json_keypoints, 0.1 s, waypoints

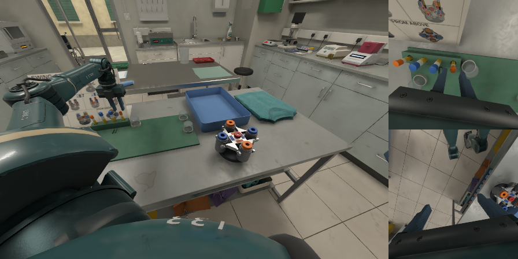R 370 -190 332, 0 0 -100, 0 100 0, 110. L 354 714 124, -1 2 -100, 68 -73 -2, 29. Base. Head 35 41. Camera 98 48 487, 62 43 -66, 57 -82 0
{"right": {"points": [370.4, -190.3, 452.3, 370.4, -255.3, 332.3, 370.3, -125.3, 332.3]}, "left": {"points": [355.0, 711.8, 243.5, 370.2, 695.9, 123.1, 336.8, 731.7, 124.1]}, "base": [0.0, 0.0, 0.000], "head": [0.610, 0.714]}

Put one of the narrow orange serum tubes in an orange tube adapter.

{"right": {"points": [370.4, -190.2, 452.2, 370.4, -255.2, 332.2, 370.3, -125.2, 332.2]}, "left": {"points": [354.8, 713.2, 223.3, 370.6, 696.3, 103.0, 337.5, 732.4, 103.6]}, "base": [-0.3, 0.0, 0.000], "head": [0.596, 0.709]}
